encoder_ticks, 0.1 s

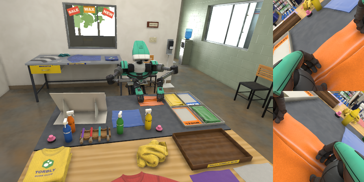R joints 88 40 -70 101 50 -71 52, 628 -84 17, 4 8 -100, 99 16 5, 40, tips 16 21 123, 21 77 125, 4 75 125, -12 74 122, -27 76 109. L joints 117 42 -105 100 65 -54 61, 633 101 17, 2 -7 -100, -99 15 -4, 38, tips 16 -22 124, 21 -78 125, 4 -73 125, -13 -75 121, -28 -77 109. Torso joints 134. Base. Camera 2095 -459 806, -89 19 -41, 20 98 4
3048,2502,1250,3195,2617,1238,2637,40,16,21,123,21,77,125,4,75,125,-12,74,122,-27,76,109,3377,2532,851,3182,2791,1433,2738,38,16,-22,124,21,-78,125,4,-73,125,-13,-75,121,-28,-77,109,134,0,0,2048

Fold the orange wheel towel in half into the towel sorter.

3046,2500,1248,3190,2615,1239,2636,62,15,4,124,21,80,125,4,82,126,-12,77,122,-27,79,109,3373,2531,848,3179,2790,1435,2738,63,15,-2,124,21,-81,125,4,-81,126,-13,-77,121,-27,-79,109,134,0,0,2048
